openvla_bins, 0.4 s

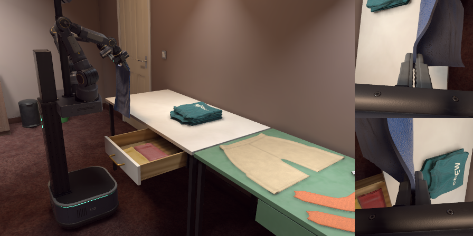R -363 -362 1999, 42 71 56, 72 -64 28, 3. L -499 -455 2181, 65 75 7, -71 64 -28, 3. Base. Camera 1491, 2 -94 -33

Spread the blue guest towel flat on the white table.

136 161 145 123 126 135 0 136 162 145 123 126 135 2 128 128 128
